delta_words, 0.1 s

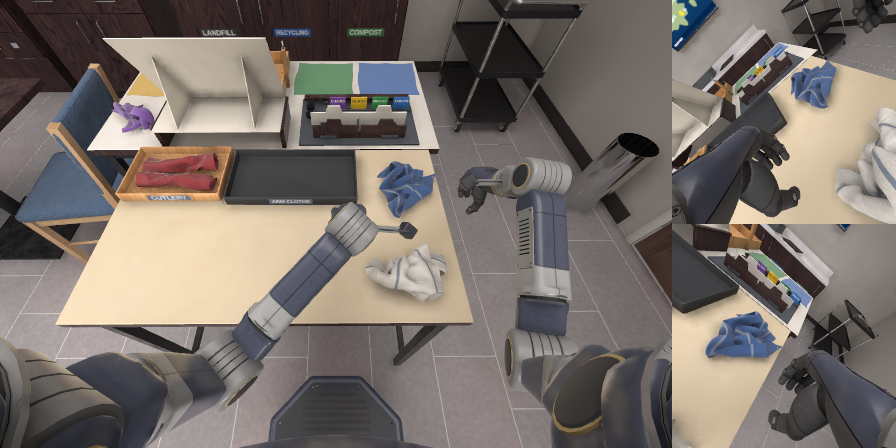R 331 581 458, -1 100 0, -3 0 100, 37, tips 15 21 124, 21 73 125, 4 73 126, -13 74 122, -28 75 109. L 44 604 365, -1 100 -1, -5 -1 -100, 39, tips 15 -20 124, 21 -74 125, 4 -74 125, -13 -74 121, -28 -76 109. Base. Head 0 56. Camera 707, 0 83 56, 100 0 0

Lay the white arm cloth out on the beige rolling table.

R right 8 up 1 cw 1t500500500i500500500m500500500r500500500l500500500 L right 40 down 14 near 8 ccw 2 open 1t500500500i500500500m500500500r500500500l500500500 B500500500
